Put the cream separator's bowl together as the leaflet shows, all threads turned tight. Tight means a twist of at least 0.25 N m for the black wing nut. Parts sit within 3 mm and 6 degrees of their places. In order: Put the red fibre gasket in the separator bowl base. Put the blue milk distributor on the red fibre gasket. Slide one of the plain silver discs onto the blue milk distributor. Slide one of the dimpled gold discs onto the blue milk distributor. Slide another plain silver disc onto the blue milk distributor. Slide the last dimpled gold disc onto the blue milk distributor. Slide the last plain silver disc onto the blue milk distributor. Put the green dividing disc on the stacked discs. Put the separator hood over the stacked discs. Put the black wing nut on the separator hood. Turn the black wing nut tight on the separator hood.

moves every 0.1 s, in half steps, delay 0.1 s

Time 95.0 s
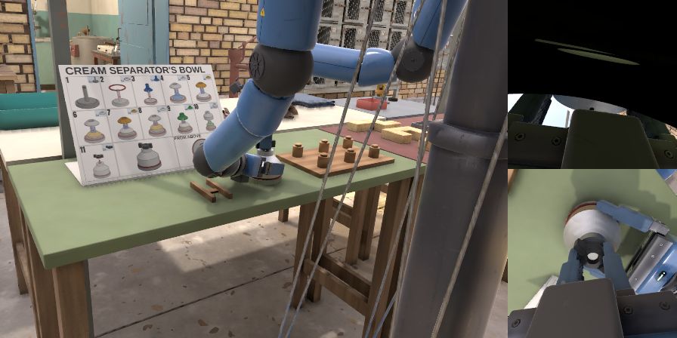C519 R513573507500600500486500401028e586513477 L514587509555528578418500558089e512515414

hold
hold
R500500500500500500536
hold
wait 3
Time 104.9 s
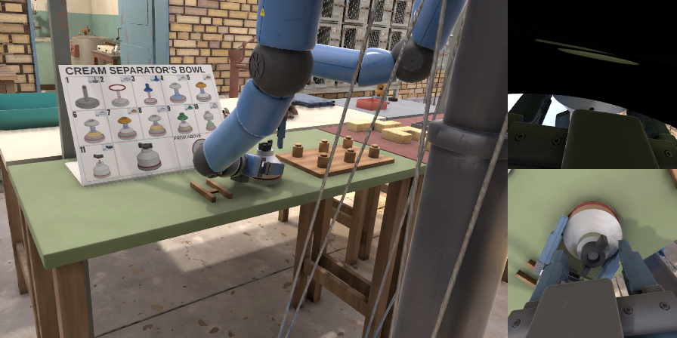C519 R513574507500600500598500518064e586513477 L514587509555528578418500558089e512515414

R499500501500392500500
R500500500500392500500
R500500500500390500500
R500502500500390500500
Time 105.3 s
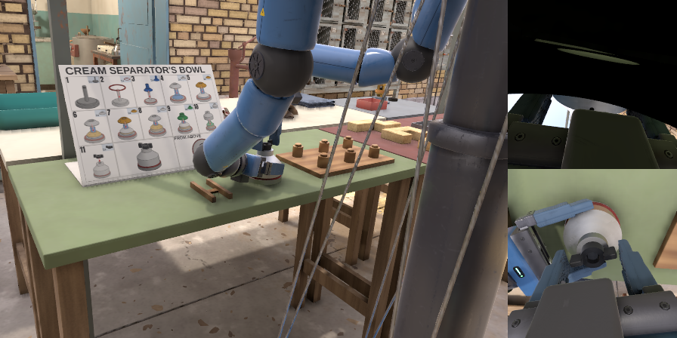C519 R513574507500600500553500585064e587513477 L514587509555528578418500558089e512515414

R499500501500392500500
R499500501500392500500
R499500501500392500500
R500500500500392500500
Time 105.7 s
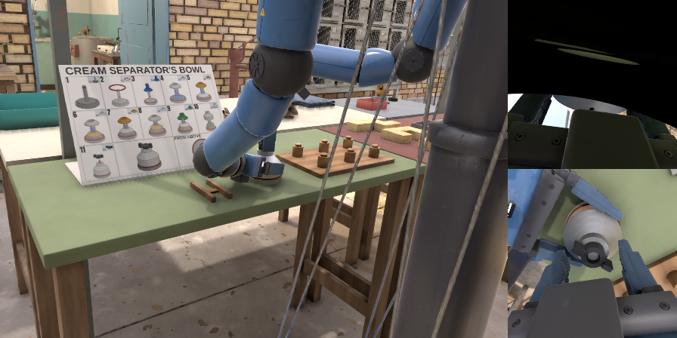C519 R513574507500600500472500596064e587513477 L514587509555528578418500558089e512515414

R500500500500392500500
R500500500500392500500
R499500501500392500500
R499500501500392500500
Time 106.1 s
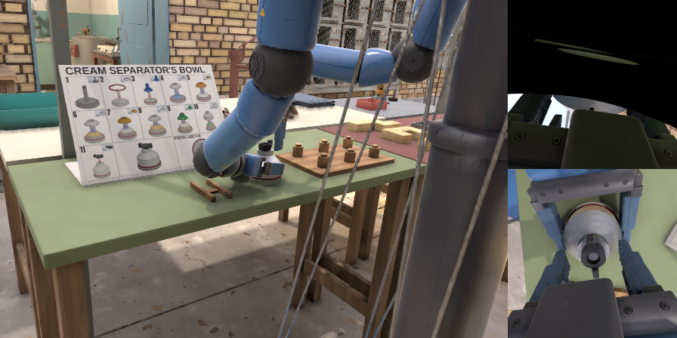C519 R513574507500600500410500543064e587513477 L514587509555528578418500558089e512515414

R501500501500392500500
R501500501500392500500
R500500500500392500500
R499500501500392500500
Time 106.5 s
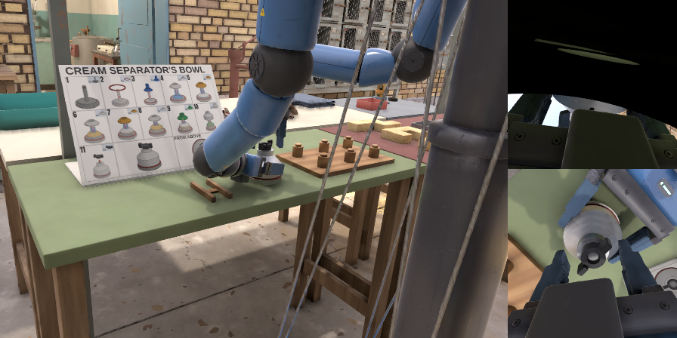C519 R513574507500600500408500462064e587513477 L514587509555528579418500558089e512515414

R499500501500416500500
R499500501500462500500
hold
hold
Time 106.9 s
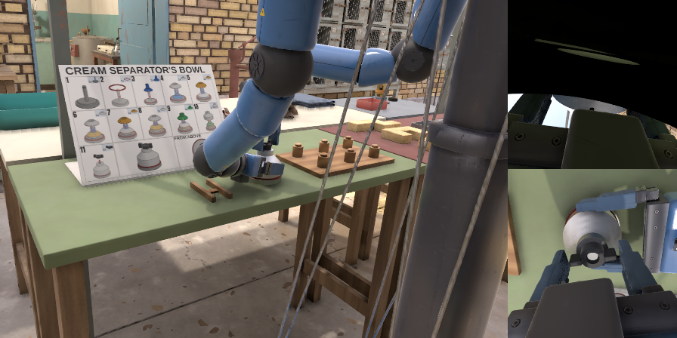C519 R513574507500600500444500417064e586513477 L514587509555528578418500558089e512515414

R500500500500500500480
hold
hold
hold
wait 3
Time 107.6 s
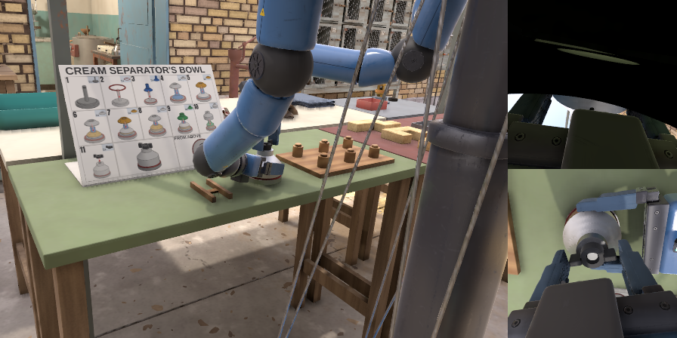C519 R513574507500600500444500417064e587513477 L514587509555528578418500558089e512515414

hold
hold
hold
R500500500500524500500
R500500500500570500500
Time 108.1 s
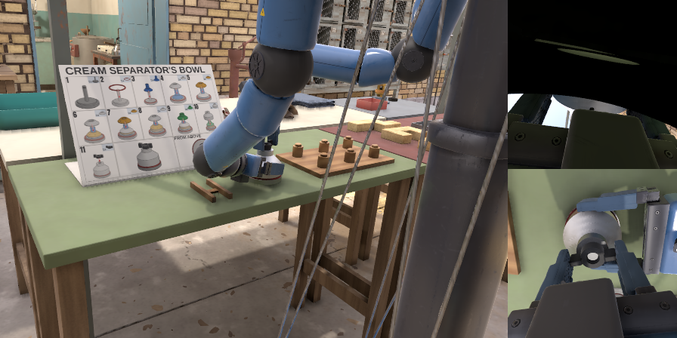C519 R513574507500600500444500417055e587513477 L514587509555528578418500558089e512515414

R500500500500600500500
R500500500500606500500
R500500500500608500500
R500500500500608500500
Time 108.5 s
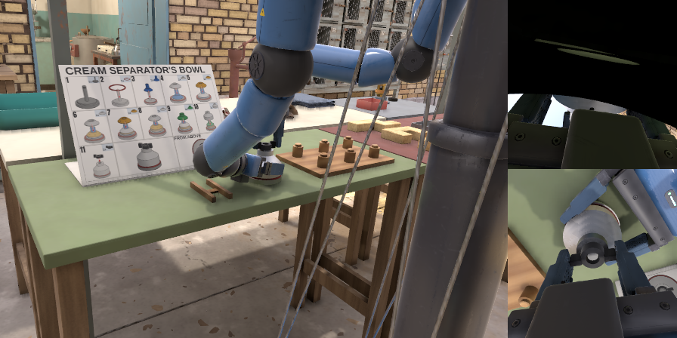C519 R513574507500600500405500469055e586513477 L514587509555528578418500558089e512515414

R500500500500608500500
R500500500500608500500
R500500500500608500500
R500500500500608500500
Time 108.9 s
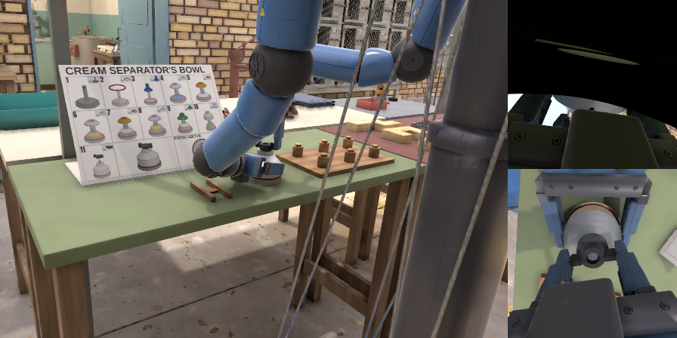C519 R513574507500600500413500550055e586513477 L514587509555528578418500558089e512515414

R500500500500608500500
R500500500500608500500
R500500500500608500500
R500500500500608500500
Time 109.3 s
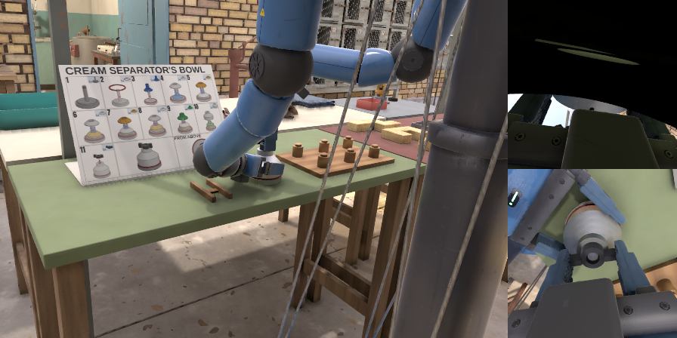C519 R512574507500600500479500598055e586513477 L514587509555528578418500558089e512515414

R500500500500608500500
R500500500500608500500
R500500500500608500500
R501500499500608500500
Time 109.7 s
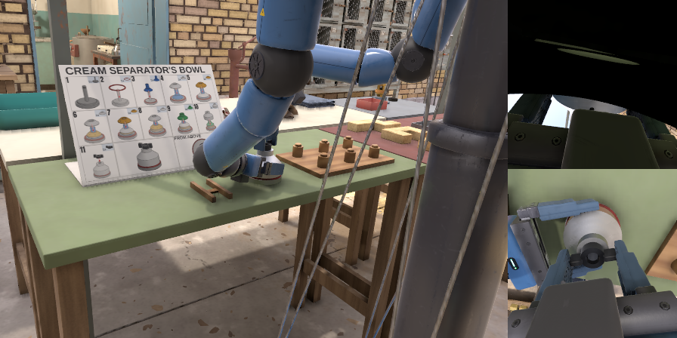C519 R512574507500600500558500581055e587513477 L514587509555528578418500558089e512515414

R501500499500608500500
R500500500500608500500
R500500500500608500500
R500500500500608500500
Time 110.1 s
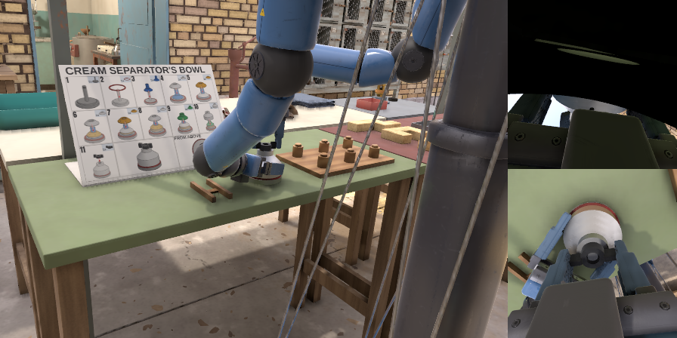C519 R513574507500600500599500512055e587513477 L514587509555528578418500558089e512515414

R500500500500608500500
R500500500500608500500
R500500500500608500500
R500500500500608500500
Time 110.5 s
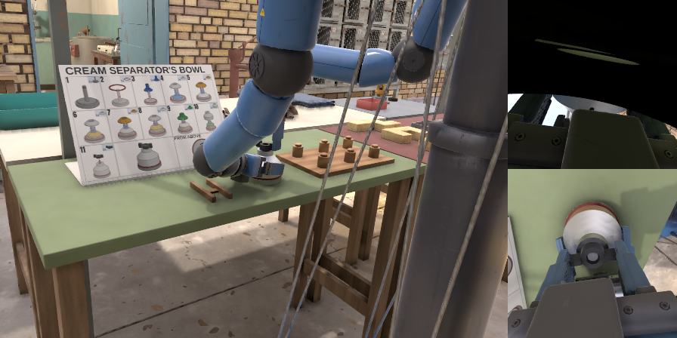C519 R513574507500600500576500435055e587513477 L514587509555528578418500558089e512515414

R500500500500584500500
R500500500500542500500
hold
hold
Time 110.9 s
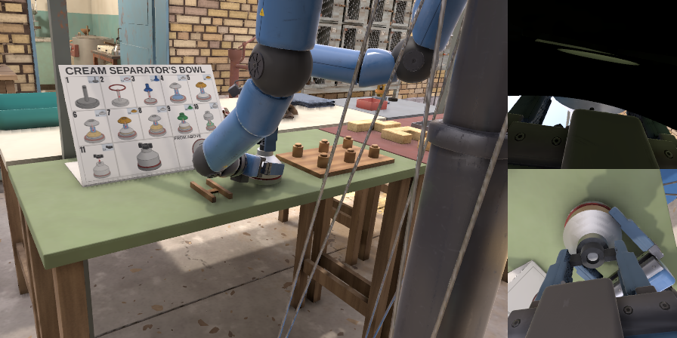C519 R513574507500600500528500404055e587513477 L514587509556528578419500558089e512515415

L500502500
R500500500500502500525 L500500500499498501510
hold
hold
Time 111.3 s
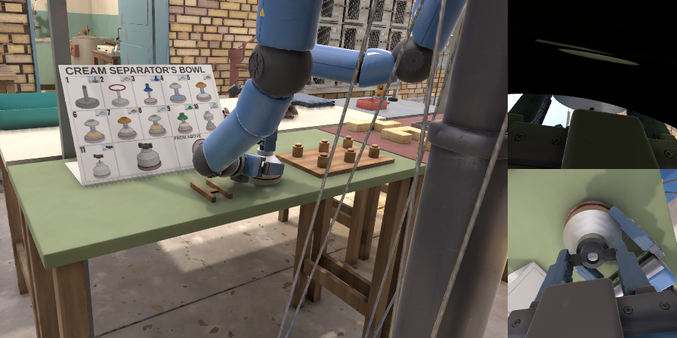C519 R513574507500600500527500404055e587513477 L514587509556528578419500558089e512515414

hold
hold
hold
R500496500500502500514 L497498494
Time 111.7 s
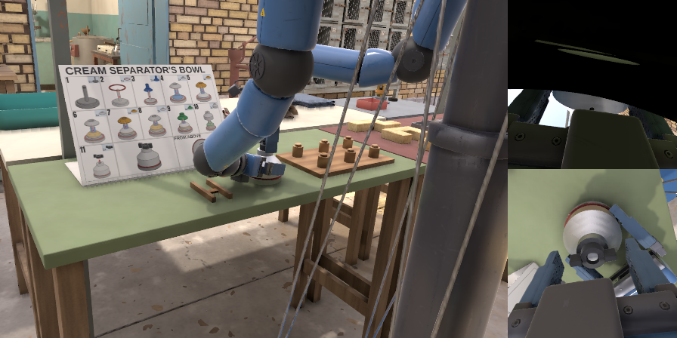C519 R513574507500600500527500404080e587513477 L514587509555529578418500558094e513515414

R500476500 L481498471
R504452501 L462496447
R526446508 L451480432
R550452517 L450462428
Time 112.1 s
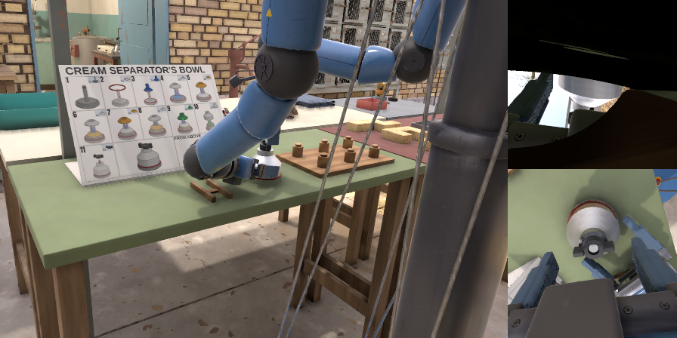C519 R514567507500600500526500403094e587513477 L508586500555529578418500557094e514515411

R570468525 L460456443
R580484529 L475460463
R583490531 L487476482
R576492530 L496492496
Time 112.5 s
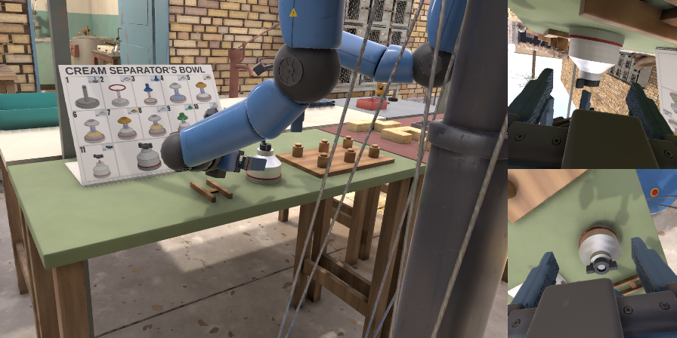C519 R529561513499600500526500403094e597514474 L500577489555529578418500557094e521515405

R559494522
R541496514
R521498506
R506498503
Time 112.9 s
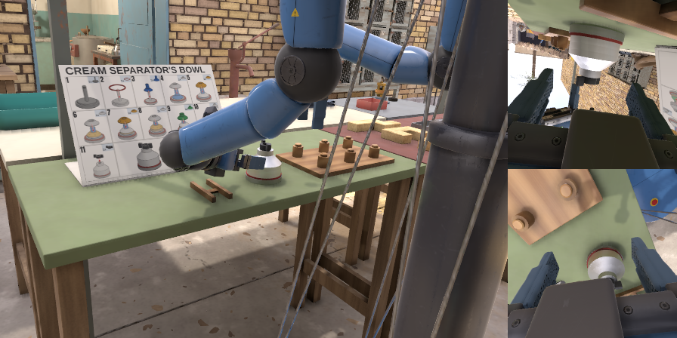C519 R541559518500600500526500403094e604515470 L500577489555529578418500557094e522515405

hold
hold
hold
hold
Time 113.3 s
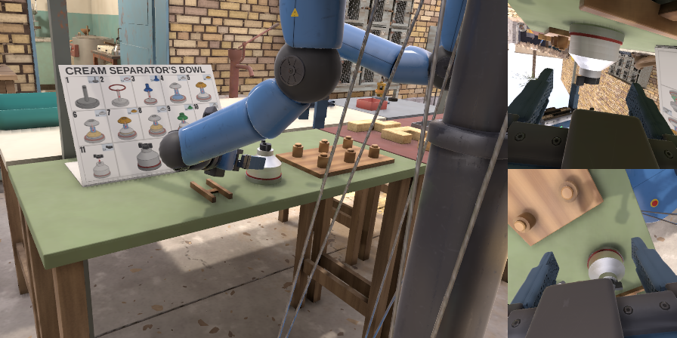C519 R541559518500600500526500403094e604515470 L500577489555529578418500557094e521515405

hold
hold
hold
hold
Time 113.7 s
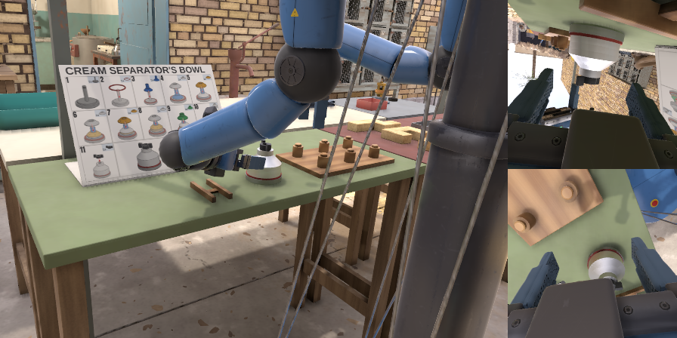C519 R541559518500600500526500403094e604515470 L500577489555529578418500557094e521515405

done
